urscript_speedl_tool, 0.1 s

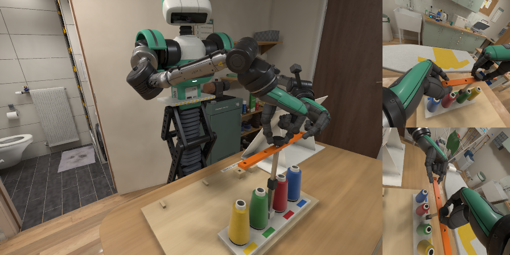R 207 193 404, 0 100 1, 100 0 -2, 12, tips 15 27 124, 15 63 126, 6 45 63, -10 43 56, -22 42 50. L 302 212 474, -67 58 -46, -57 0 82, 4, tips 15 -34 124, 16 -61 126, 6 -44 69, -10 -40 61, -21 -40 56. Base. Camera 464, -2 36 93, 100 5 0

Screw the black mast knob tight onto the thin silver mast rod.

speedl(in_tool([0.007, -0.002, 0.000, 0.00, 0.01, 1.91]), a=5) # right
rq_move(255) # right
set_thumb([0.000, 0.000, 0.000]) # right
set_index([0.000, 0.000, 0.000]) # right
set_middle([0.000, 0.000, 0.000]) # right
set_ring([0.000, 0.000, 0.000]) # right
set_little([0.000, 0.000, 0.000]) # right
speedl(in_tool([-0.001, -0.033, -0.003, -0.26, 0.00, 0.18]), a=5) # left
rq_move(255) # left
set_thumb([0.000, 0.000, 0.000]) # left
set_index([0.000, 0.000, 0.000]) # left
set_middle([0.000, -0.001, -0.018]) # left
set_ring([0.000, 0.000, 0.000]) # left
set_little([-0.003, 0.001, -0.013]) # left
set_base([0.000, 0.000, 0.00])
